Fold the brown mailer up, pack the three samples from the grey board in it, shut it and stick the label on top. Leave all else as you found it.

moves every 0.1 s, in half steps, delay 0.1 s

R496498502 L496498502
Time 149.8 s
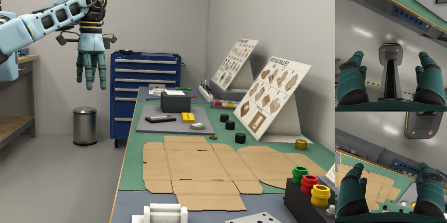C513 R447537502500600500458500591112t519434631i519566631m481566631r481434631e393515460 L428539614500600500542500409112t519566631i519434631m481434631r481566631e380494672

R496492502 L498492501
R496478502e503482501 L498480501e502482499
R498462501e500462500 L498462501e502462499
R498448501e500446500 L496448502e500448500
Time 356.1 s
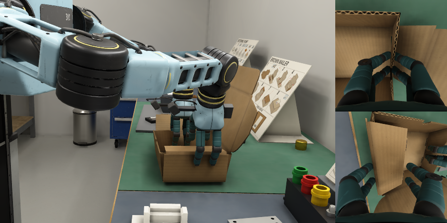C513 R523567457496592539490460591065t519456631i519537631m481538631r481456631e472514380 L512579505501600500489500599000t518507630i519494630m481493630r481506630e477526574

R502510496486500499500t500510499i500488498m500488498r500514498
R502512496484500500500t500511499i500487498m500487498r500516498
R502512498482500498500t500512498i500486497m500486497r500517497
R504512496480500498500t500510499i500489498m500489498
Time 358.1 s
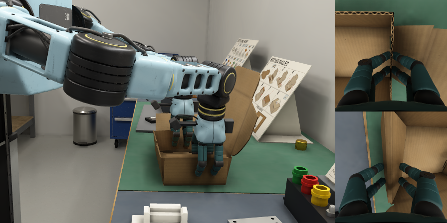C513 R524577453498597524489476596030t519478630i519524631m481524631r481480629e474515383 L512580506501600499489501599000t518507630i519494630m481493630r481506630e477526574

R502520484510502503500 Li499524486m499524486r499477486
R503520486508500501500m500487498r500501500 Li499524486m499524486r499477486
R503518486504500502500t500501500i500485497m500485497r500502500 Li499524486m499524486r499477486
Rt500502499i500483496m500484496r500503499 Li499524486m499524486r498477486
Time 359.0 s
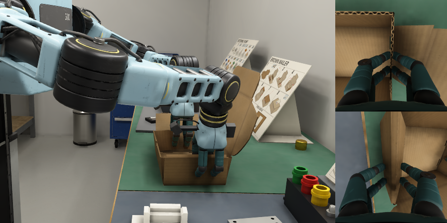C513 R524577452497594534490466594028t519482629i519526631m481526631r481483629e472516380 L512580506501600499489501599000t518507630i519494630m481493630r481506630e477526574

Rt500504499i500476493m500477493r500510497 Li498524486m498524486r498477486
Ri500475492m500475492r500511496 Li498524486m498524486r498477486
R503516486t500505498i500474491m500474491r500512495 L500516498i498524486m498524486r498477486
R503514486t500505498i500473491m500473491r500513495 L500518498i498524486m498524486r498477486
Rt500506498i500472490m500472490r500514494 L500522498i498524486m498524486r498477486
Rt500507498i500470489m500471489r500515494 Lt500484492i500523486m500523487
Rm500470489 L500524498
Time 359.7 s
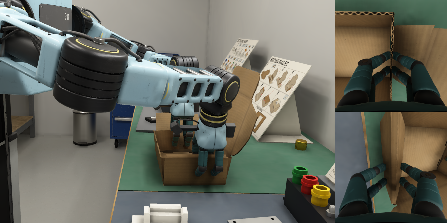C513 R524577452497594534490466594026t519483628i519525631m481525631r481484629e472516380 L512580506501600499489501599000t518507630i519494630m481493630r481506630e477526573

L500526498
hold
hold
hold
R501502492492500501500t500503499i500484496m500485496r500508497
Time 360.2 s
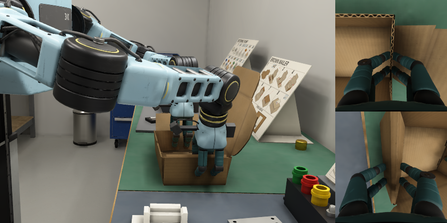C513 R524577452497594534490466594025t519483629i519525631m481525631r481484629e472516380 L512580506502600499489501599000t517506630i519494630m481493630r481506630e477526574

R500492500488500499500t500499500i500501500m500500501r500499500
R501482506484500500500t500498500i500502500m500502500r500498500
R499472512484500500500t500496500i500503499m500503499r500496500
R498466520484500498500t500488501i500509500m500509499r500488501
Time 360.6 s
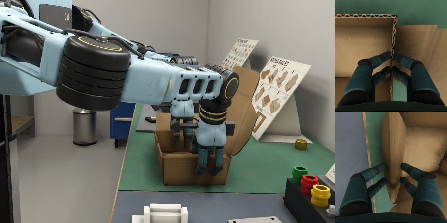C513 R524576452497596529490471595029t519482629i519527631m481527632r481482629e473515381 L512580505501600500489501599000t517506630i519494630m481493630r481506630e477526574

R496464524486500497500t500488502i500510500m500510500r500487502
R496474520490500499500t500490502i500507500m500507500r500488502
Rt500494501i500502500m500501500r500491501
R501496506t500496501i500498500m500498500r500494501
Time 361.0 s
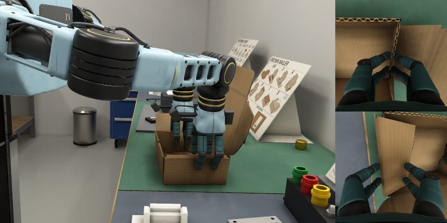C513 R524571455498598521490479597052t519468631i519536631m481536631r481468631e476511385 L512581505501600499489501599000t517506630i519493630m481493630r481506630e477526573

Rr500498500
Ri500499500r500502500
Rt500506499i500494499m500493499r500509499
Rt500511498i500487498m500487498r500515498
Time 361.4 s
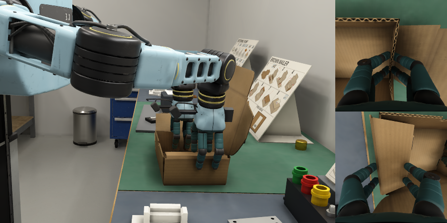C513 R524571455498598521490479597054t519465632i519535631m481534631r481465631e476511385 L512581505501600499489501599000t517506630i519493630m481493630r481506630e477526574

Rt500513497i500484497m500484497r500518496
Rt500505499i500493499m500493499r500509498
R500500504t500505500i500495500m500495500r500507499
R501500508t500503501i500500501m500500501r500504500
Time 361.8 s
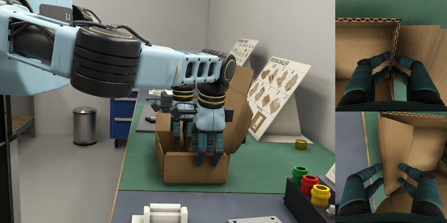C513 R524571455498598521490479597032t519475630i519522629m481522629r481476630e476511385 L512581505501600499489501599000t517506630i519493630m481493630r481506630e477526574

Rt500502501i500501501m500502501r500502501
Rt500501500i500503500r500501500
Rt500502500i500500501m500500501r500502500
R500500504i500500501
